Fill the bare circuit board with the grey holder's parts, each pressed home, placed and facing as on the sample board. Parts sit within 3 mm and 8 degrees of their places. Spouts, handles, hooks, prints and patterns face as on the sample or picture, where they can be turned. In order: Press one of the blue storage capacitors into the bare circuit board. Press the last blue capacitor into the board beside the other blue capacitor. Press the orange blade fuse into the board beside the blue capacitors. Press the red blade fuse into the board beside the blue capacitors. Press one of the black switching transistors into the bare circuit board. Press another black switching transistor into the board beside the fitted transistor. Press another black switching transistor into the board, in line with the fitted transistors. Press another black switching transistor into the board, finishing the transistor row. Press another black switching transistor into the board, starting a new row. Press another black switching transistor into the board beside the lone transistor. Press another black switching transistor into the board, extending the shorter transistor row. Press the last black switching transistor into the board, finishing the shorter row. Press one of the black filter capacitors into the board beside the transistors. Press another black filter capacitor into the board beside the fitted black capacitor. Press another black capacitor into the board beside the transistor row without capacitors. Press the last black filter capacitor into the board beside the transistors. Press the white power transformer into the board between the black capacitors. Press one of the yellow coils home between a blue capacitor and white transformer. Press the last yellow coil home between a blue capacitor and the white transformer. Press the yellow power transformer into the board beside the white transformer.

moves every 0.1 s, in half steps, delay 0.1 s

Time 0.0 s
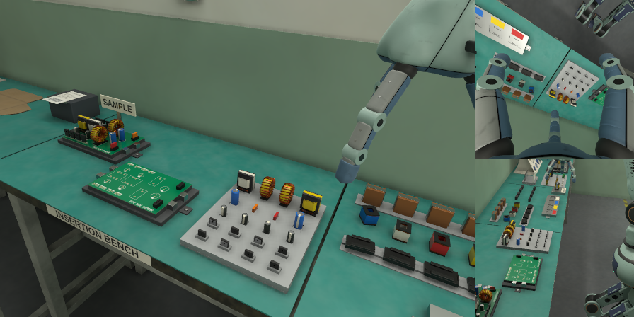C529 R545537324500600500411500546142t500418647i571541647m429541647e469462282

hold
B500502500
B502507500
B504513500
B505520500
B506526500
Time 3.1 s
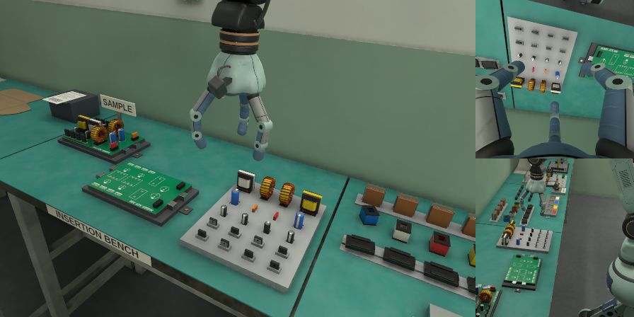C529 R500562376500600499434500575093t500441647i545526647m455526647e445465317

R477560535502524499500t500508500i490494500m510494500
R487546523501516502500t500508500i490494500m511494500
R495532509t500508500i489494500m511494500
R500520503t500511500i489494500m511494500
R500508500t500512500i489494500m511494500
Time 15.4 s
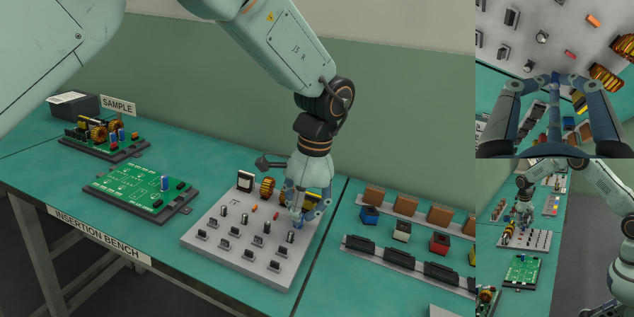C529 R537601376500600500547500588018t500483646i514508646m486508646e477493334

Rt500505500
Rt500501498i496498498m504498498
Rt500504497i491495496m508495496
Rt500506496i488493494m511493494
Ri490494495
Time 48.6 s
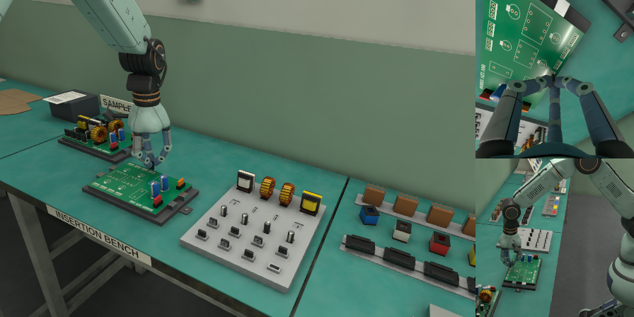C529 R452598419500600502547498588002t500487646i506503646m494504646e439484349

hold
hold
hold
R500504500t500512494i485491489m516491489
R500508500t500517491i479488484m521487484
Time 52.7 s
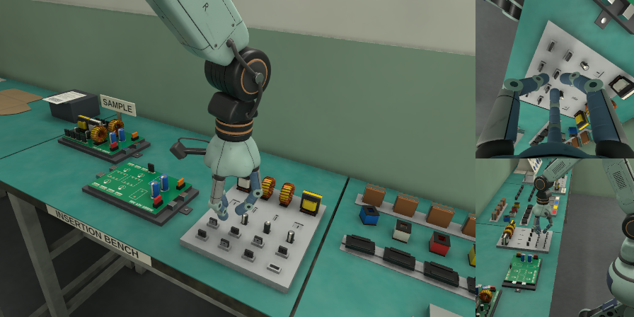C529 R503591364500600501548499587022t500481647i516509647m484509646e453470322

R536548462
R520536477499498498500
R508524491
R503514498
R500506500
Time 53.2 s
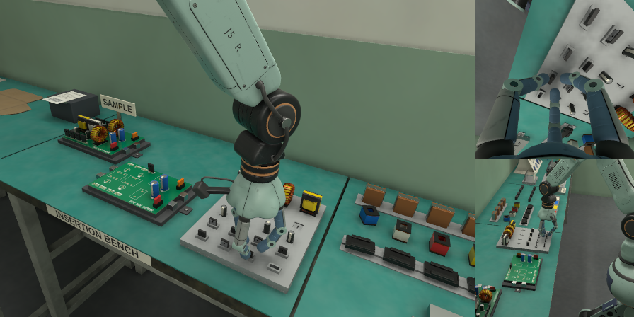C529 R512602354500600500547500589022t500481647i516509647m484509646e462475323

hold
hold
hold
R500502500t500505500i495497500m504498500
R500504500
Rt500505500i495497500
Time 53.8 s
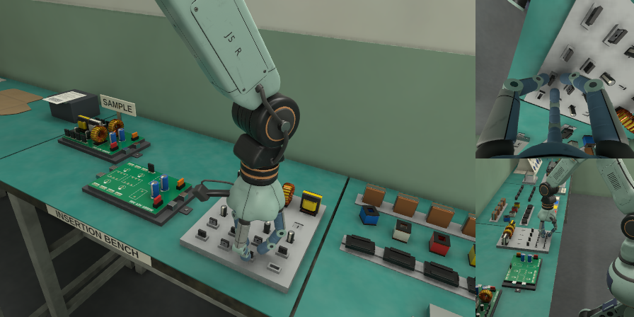C529 R512603354500600500547500589020t500482647i516509647m484509646e462476324

Rt500505500i495497499m504498500
Rt500501500i495497499m504498500
Ri495497499m504498500
Rt500499499i499500500m504498500
Rm504497500
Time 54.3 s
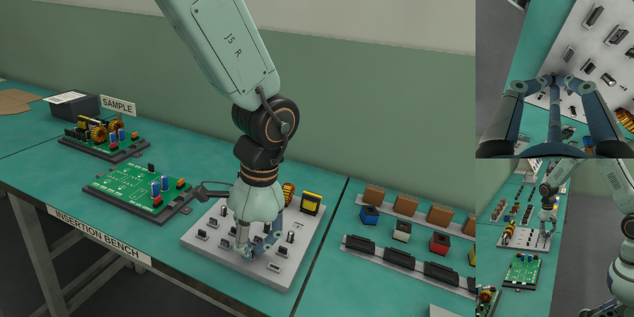C529 R512603354500600500547500588008t500486647i509505647m490506647e462476324

Ri501501500m504497500
Ri501500500m505497500
Rt500504498i495497497m503498497
Rt500508497i491494495m507495495
Rt500510495i488493493m509493492
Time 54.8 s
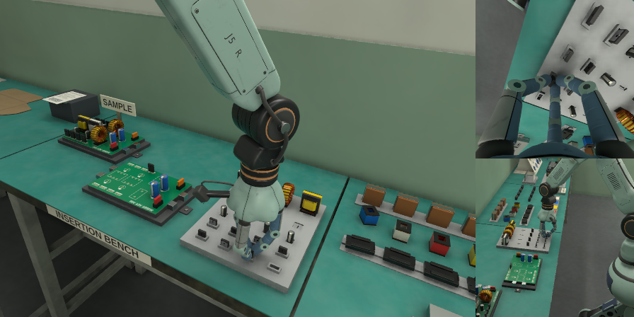C529 R512603354500600500547500589005t500485646i509505647m494504647e463476324

Rt500508496m509494493
hold
R500498500
R500486500
R500470503
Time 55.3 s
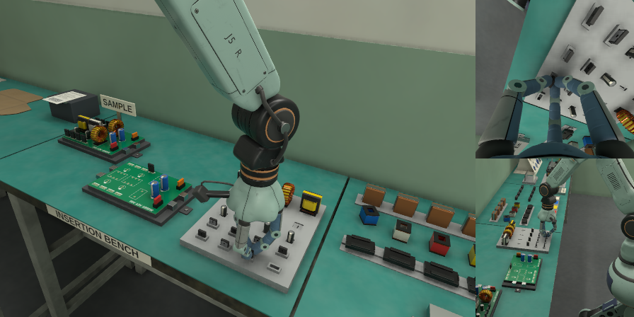C529 R512603354500600500547500589002t500487646i506504645m494504645e462476324

R492444509
R480424520
R462430542500502500500
R443454561
R429480575500498500500
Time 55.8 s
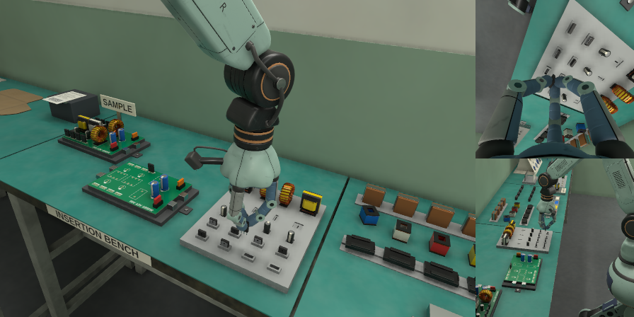C529 R507588359501600500547500588002t500487646i506504645m494504645e453470320

R419494585501496502500
R412500593501494502500
R412502593501494502500
R412502593503494500500
R414500591
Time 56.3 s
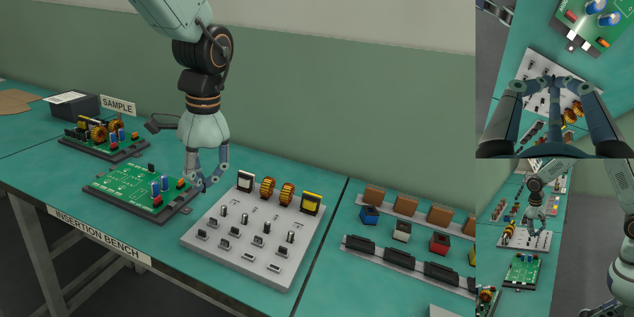C529 R485586382501600500544500590002t500487646i506504645m494504645e446469326

R412500593501496502500
R412502593
R414502591
R415500590503500500500
R427500579503504500500
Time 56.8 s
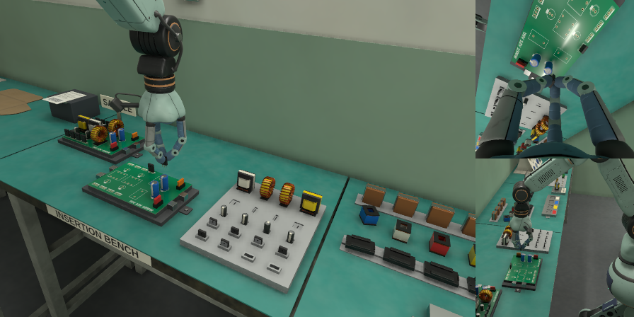C529 R461586406501600500541500591002t500487646i506504645m494504645e440475337

R444504558503508500500
R462518539503508500500
R478532524501506502500
R491542512
R497544502
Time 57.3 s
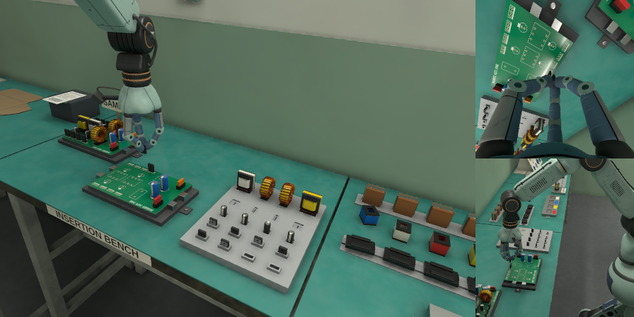C529 R447589421501600501546499589002t500487646i506504645m494504645e436481347

R500534500
R502522499
R502512499
hold
R500502500
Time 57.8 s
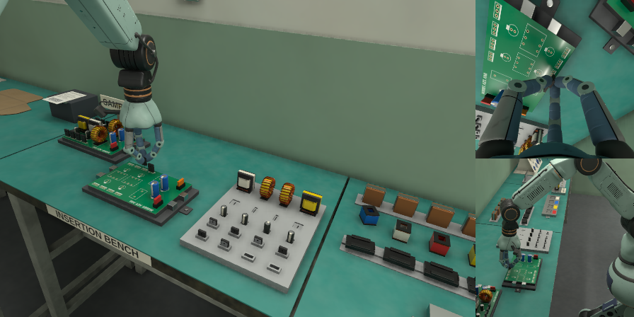C529 R447597421500600501547499588002t500487646i506504645m494504645e437484350

hold
hold
hold
R500502500
R498504501
R498506501
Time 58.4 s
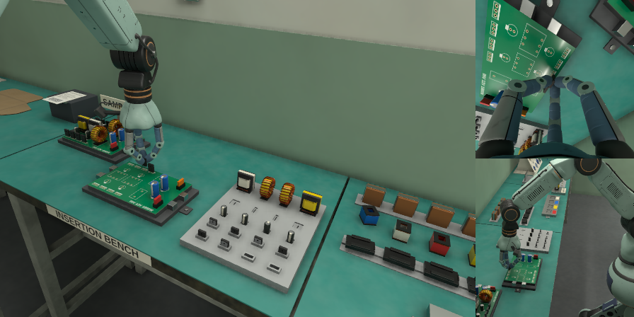C529 R447598421500600501547499589002t500487646i506504645m494504645e437485350

R500506500
R500506500
R500506500
hold
hold
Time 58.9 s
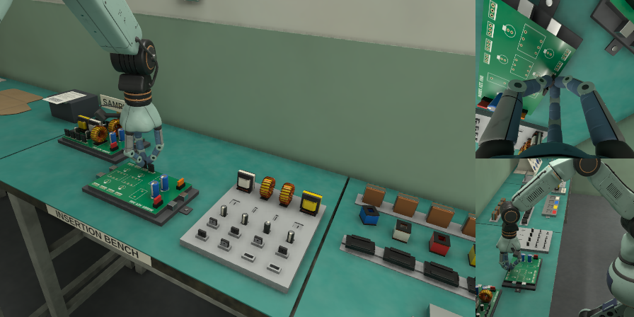C529 R447599422500600501547499589002t500487646i506504645m494504645e437485351

hold
R500504500t500513494i485491490m515491490
R500508500t500517490i479488484m521488484
R500510500i479487484
R500512500t500517491m521488484
R500514500
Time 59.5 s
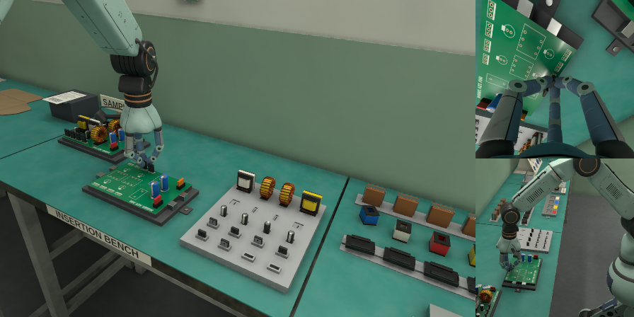C529 R447600421500600502547498589000t500488645i506503645m495503645e437486352

R499516498
R500510500t500517491
R500504500
R501500502
R501498502
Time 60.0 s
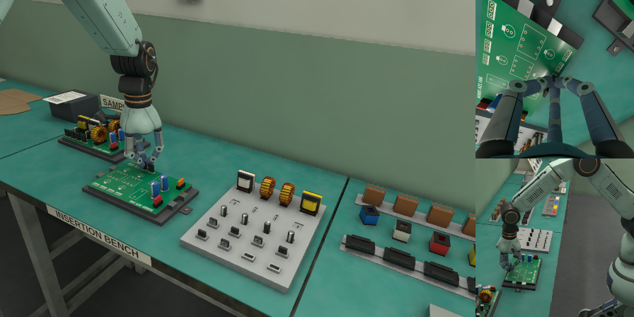C529 R447600421500600501547499589000t500488645i505503645m495503645e437486352

Ri479488484
R498498501
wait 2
Rt500513493i484490489m516490488
R501500502t500505498i494497497m506497497
Rt500499500i501500500m499501500
Rt500497500i503502500m497502500
Rt500496499i504502499m496502499
Rt500493500i508504500m492504500
Ri507504501m492504501
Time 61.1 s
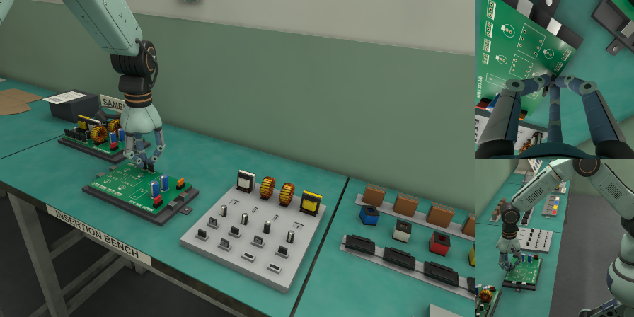C529 R447600422500600502547498589009t500483646i509505645m491505645e437486352

Rt500498501i506503502
R499492498t500501500
R500482497500502500500t500502500
R507464492500514500500i501501500m499501500
R515450483500530500500
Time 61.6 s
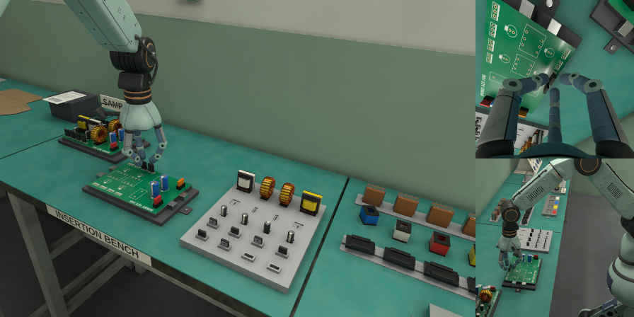C529 R447597421500600501548498588021t500481646i516509647m484509646e436485351

R527456466500554500500
R539470450498578501500
R550486437498588501500
R556496429498592501500
R561500425500594500500
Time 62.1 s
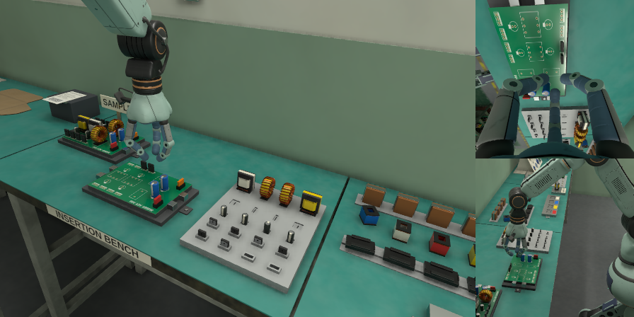C529 R457589409500600501591499542022t500481646i516510647m484510646e439477341

R563500424500596500500
R560500424498596501500
R560500424498598501500
R562500423499598498500
R561498425499598498500
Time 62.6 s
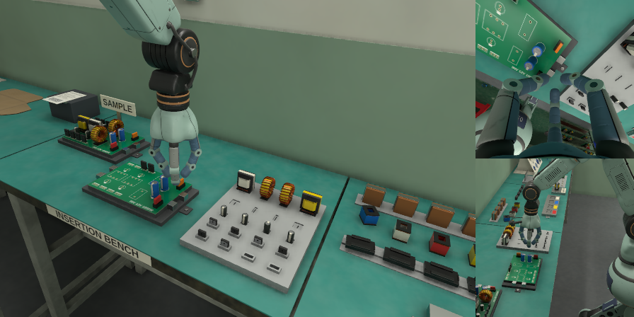C529 R474589388500600501589501454022t500481646i516510647m484510646e443471330

R562500423498600501500
R563502424498600501500
R561512425499600498500
R560524427499600498500
R551538435497598500500
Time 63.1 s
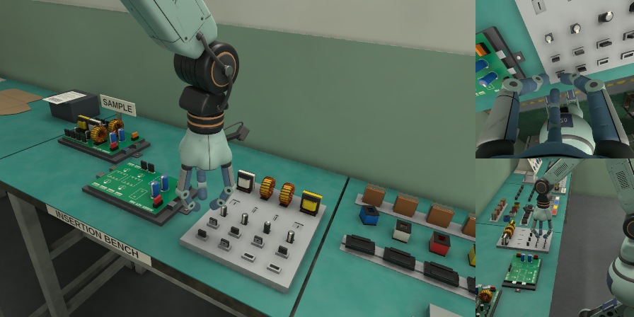C529 R491591367500600501515501401022t500481646i516510647m484510646e447468322

R538548451497588500500
R526548468499568498500
R517538479499542498500
R508524491499518498500
R500514497
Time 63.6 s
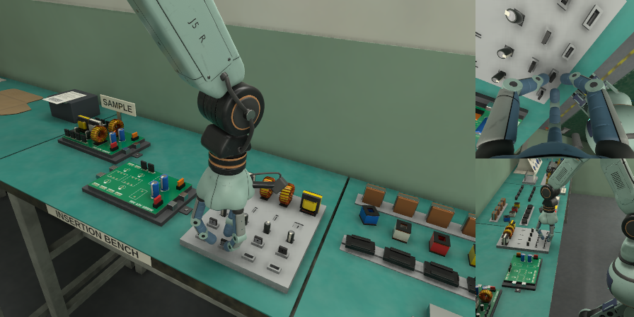C529 R499602357500600500454500411022t500481646i516510647m484510646e455472323

R498506501500500500500
R500502500
hold
hold
R500502500t500504500i496497500m503498500
hold
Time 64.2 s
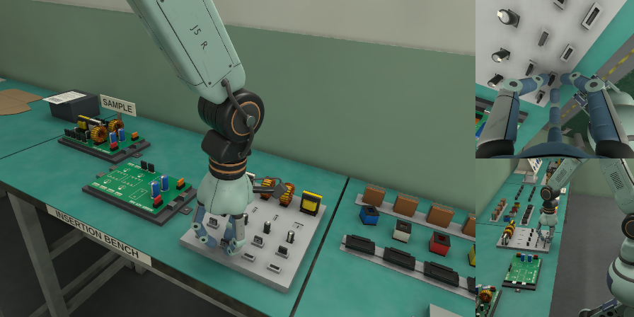C529 R499603357500600500454500411022t500481646i516510647m484510646e456473324

Rt500504500i496497500m504498500
Rt500504500i495497500m504498500
Rt500504500m504498500
Rt500500501i495498500m504498500
Rt500499500i495497500m504498500
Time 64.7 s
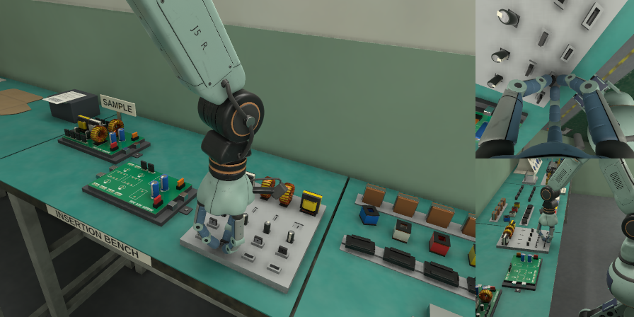C529 R499603357500600500454500411010t500486647i510506647m489507646e456473324

Ri499499499m504497500
Ri500500499m504497500
Rm504497500
Rt500503499i497498499m502499499
Rt500506497i492495496m505497496
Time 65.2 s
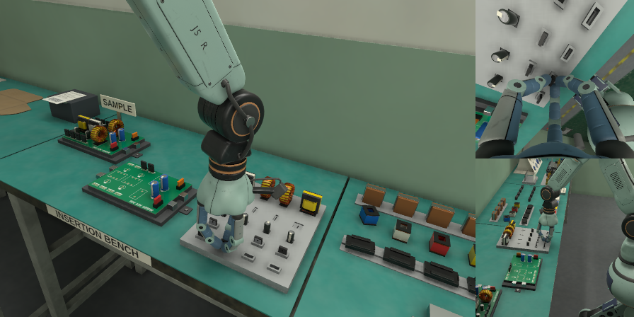C529 R499603357500600500454500411006t500485647i508505646m493504647e456473324

Rt500510496i488493494m509495493
Rt500509496i489493493m510494493
hold
R500498500i490494494
R500488500
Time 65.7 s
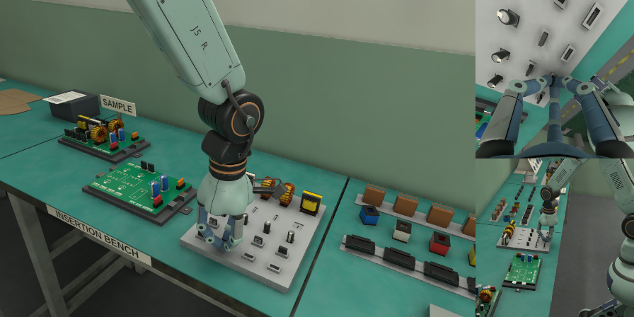C529 R499603357500600500454500411002t500487646i506503646m494503646e456473324

R498472501500498500500
R493442508500486500500
R486422518500468500500
R471432535500440500500
R456454551500416500500
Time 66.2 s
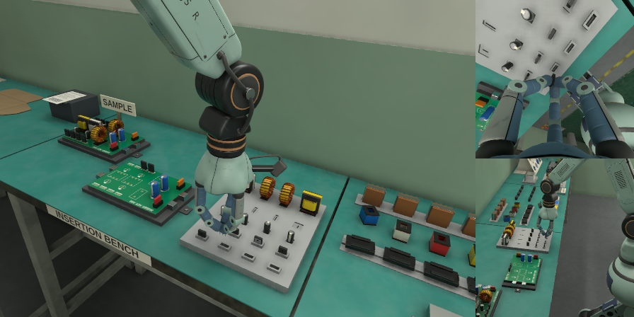C529 R498592359500600500465500406002t500487646i506504646m494503646e450468320

R444478568500404500500
R437494576500400500500
R434500578500400500500
R434500578501400502500
R432502580501398502500
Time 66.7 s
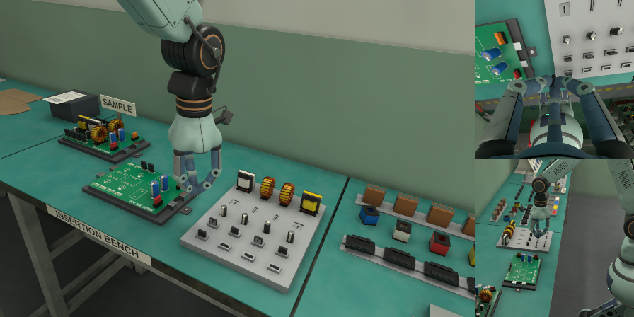C529 R483586377501600500549499413002t500487646i506504646m494503646e444467322

R432502580501402502500
R431500581503402500500
R432500580502402499500
R434500578500404500500
R434502578500406500500
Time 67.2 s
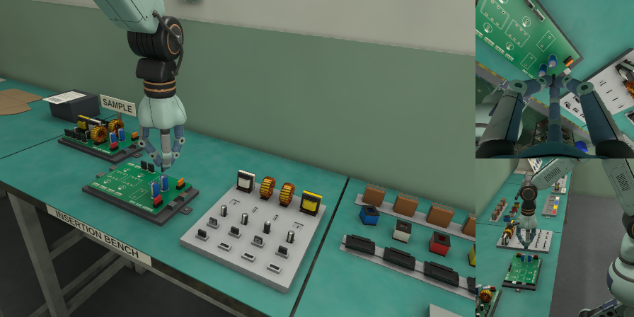C529 R464586398501600501599499489002t500487646i506504646m494503646e440471332

R432502580500406500500
R436500577500406500500
R444500565502410499500
R456504551503416500500
R470516533500438500500
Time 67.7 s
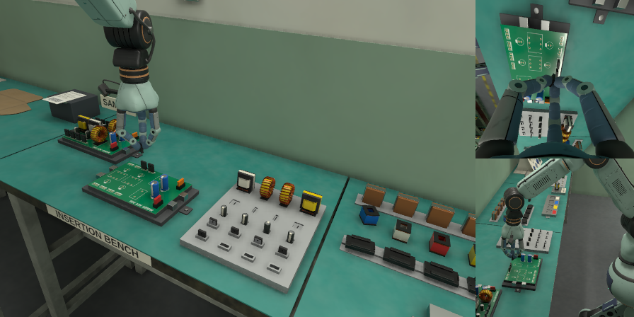C529 R446586419502600501572498569002t500487646i506504646m494503646e435478344

R483532521500464500500
R493542510501482502500
R498544501
R502534499
R500522500
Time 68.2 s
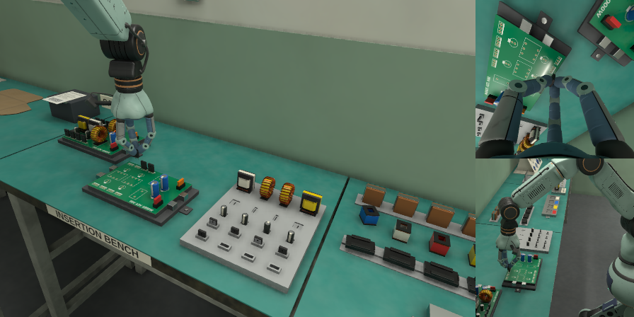C529 R442594424501600502545498589002t500487646i506504646m494503646e434484350

R500512500
hold
R500500500
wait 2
R500504500
R500506500
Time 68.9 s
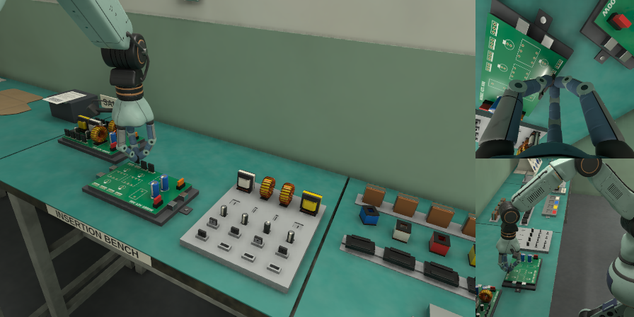C529 R442597424501600502546498589002t500487646i506504646m494503646e434485352

R500506500
R500504500
R500504500
R500506500
hold
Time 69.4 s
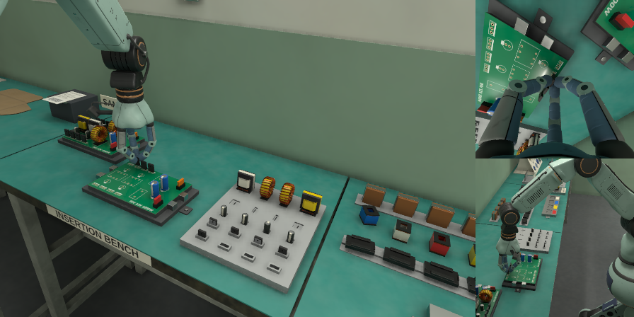C529 R442599424501600502546498589002t500487646i506504646m494503646e434486352

hold
hold
R500504500t500513493i484491489m516491489
R500508500t500518490i478487484m521488484
R500510500i478487483m522488483
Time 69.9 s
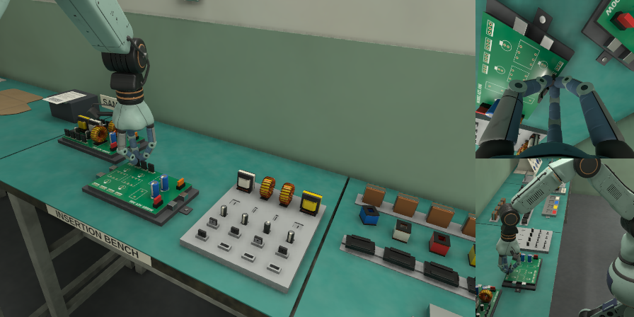C529 R442599424501600502546498589001t500487646i505503645m494503646e434486352

R499512498
R499516498
R499518498
R500510500
R500504500
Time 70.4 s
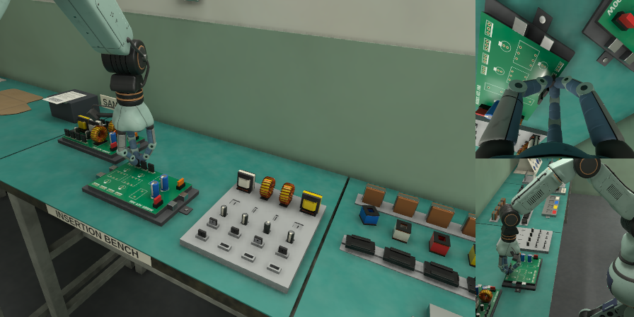C529 R442600424501600503546497589000t500488645i505503645m494503645e434486353

R500500500
R500498500
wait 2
R500500500t500509496i489493493m511494493
Rt500501500i499500500m501500500
Rt500498500i502501500m498501500
R500502500t500496500i503502500m497502500
Rt500493500i509504500m492504500
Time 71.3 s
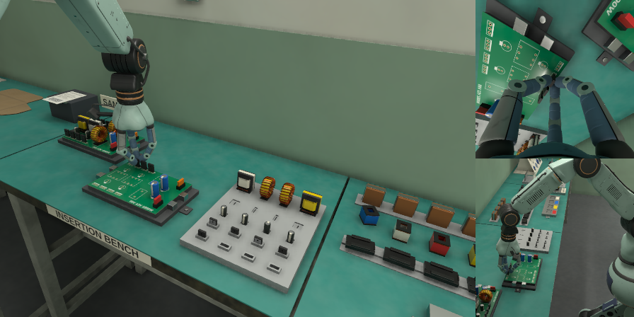C529 R442600424501600502546498589005t500486646i506505646m493505646e434486353

Rt500492500i509504500m492504500
Rt500497500
R500498500t500501500i504502501m496502501
R500492500
R502482499
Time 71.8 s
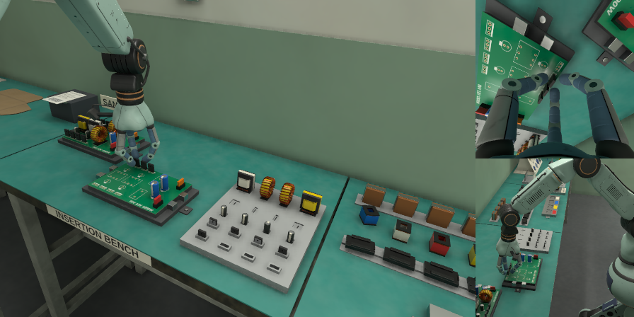C529 R442600424501600502546498589021t500480646i516509646m484509646e434486353

R508464491500498500500
R517450479500496500500
R534456459500494500500
R549470439497494500500
R563486424
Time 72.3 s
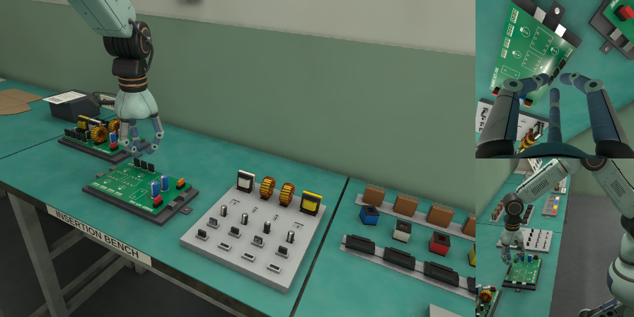C529 R447590417501600502543498590021t500481646i516509647m484509647e435480346

R571496412
R575500407
R575500407498502501500
R577500406498504501500
R577502406497506500500
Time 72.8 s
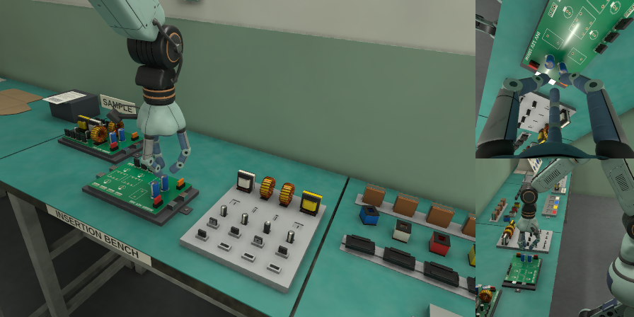C529 R467589393500600502543499590021t500481646i516509647m484509647e441471332

R574512406497508500500
R572524410499508498500
R564540423
R551550441497498500500
R532548460
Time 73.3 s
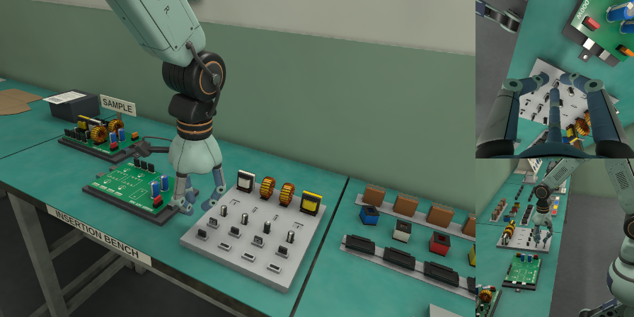C529 R486595370500600501547499588022t500481646i516509647m484509647e447469324

R519538475
R507524490
R503514498
R500508500
hold
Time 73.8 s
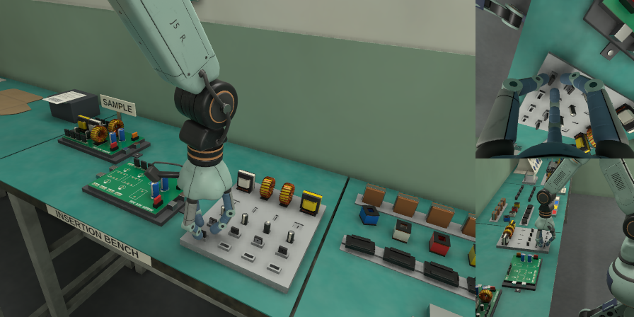C529 R490603366500600500546500589022t500481646i516509647m484509647e452472327

hold
hold
Rt500504500i495497500m505498500
hold
R498500501t500504501i495497500m505497500
Rt500504501i495497500m505497500
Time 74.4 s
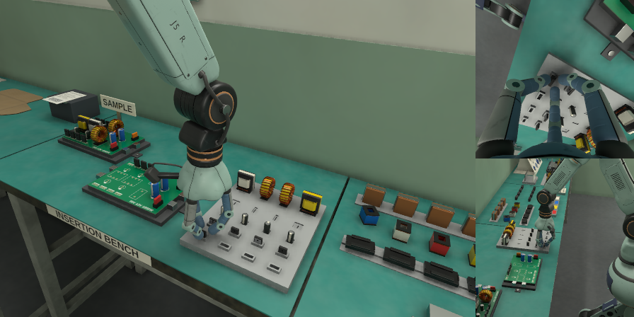C529 R489603366500600500546500589014t500484646i512507647m487508647e452472327

Rt500505500i495497500m505497500
Rt500506500i495497500m505497500
Rt500501499i495497499m506497499
Rt500505497i495497497m504497497
R501500502t500508495i492495494m507495494
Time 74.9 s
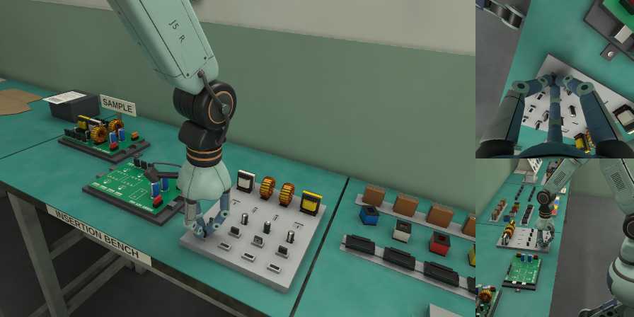C529 R489603366500600500546500589005t500487648i508505648m493505648e452472327

R500488500t500512494i489493492m509493493
R498470501t500511495i490493493
R493444510m510494494
R481424522
R463432541
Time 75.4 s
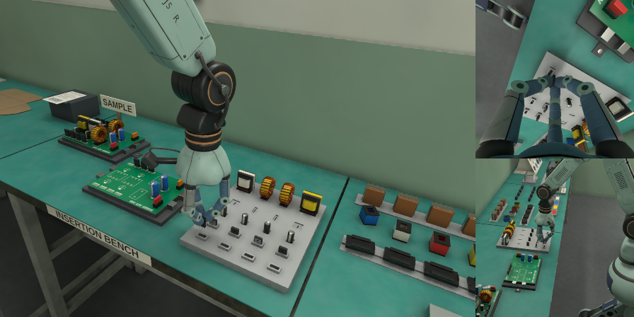C529 R488594367500600500546500589002t500488647i506504646m494505646e449469324

R446454561500500500500
R431478584500496500500
R422494595500494500500
R417502596501494502500
R414502599503494500500
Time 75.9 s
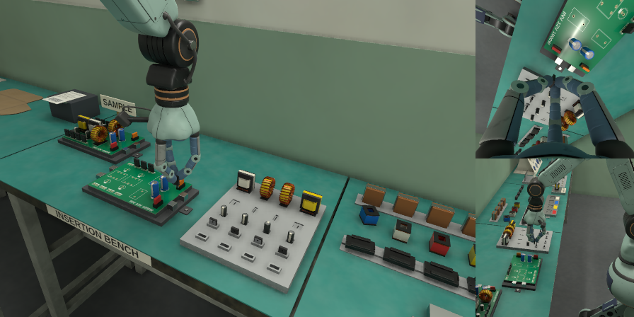C529 R471585387501600500544500590002t500488647i506504646m494505646e441468325

R414502599503494500500
R416502600
R417502599
R419500595
R431500581503504500500
